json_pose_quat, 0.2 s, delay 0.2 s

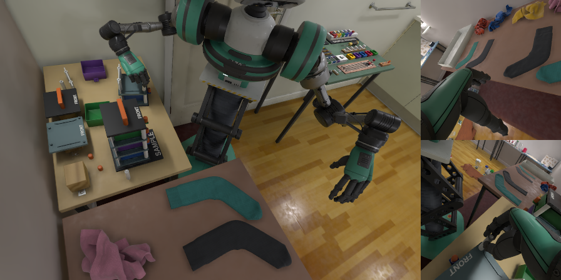R 167 -355 939, -16 16 -97, 49 87 6, 6, tips 15 34 124, 23 55 125, 5 56 124, -10 43 56, -22 42 51. L 381 430 1037, 0 0 -100, -100 0 0, 96, tips 15 12 123, 21 -106 124, 4 -106 126, -13 -107 122, -28 -104 102. Base. Camera 825 50 1599, -60 -5 -80, -32 93 18
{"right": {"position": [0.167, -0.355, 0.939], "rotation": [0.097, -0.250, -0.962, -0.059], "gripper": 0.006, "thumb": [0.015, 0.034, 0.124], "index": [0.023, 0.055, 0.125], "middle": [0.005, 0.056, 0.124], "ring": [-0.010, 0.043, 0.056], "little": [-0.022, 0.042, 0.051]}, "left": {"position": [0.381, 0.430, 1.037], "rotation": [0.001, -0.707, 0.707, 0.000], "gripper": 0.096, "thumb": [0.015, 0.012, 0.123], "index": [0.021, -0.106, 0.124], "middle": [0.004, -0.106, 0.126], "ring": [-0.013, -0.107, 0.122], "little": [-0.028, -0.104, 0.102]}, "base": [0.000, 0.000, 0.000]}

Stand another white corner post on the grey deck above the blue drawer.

{"right": {"position": [0.165, -0.355, 0.931], "gripper": 0.000, "thumb": [0.015, 0.046, 0.120], "index": [0.022, 0.050, 0.123], "middle": [0.006, 0.051, 0.122]}}
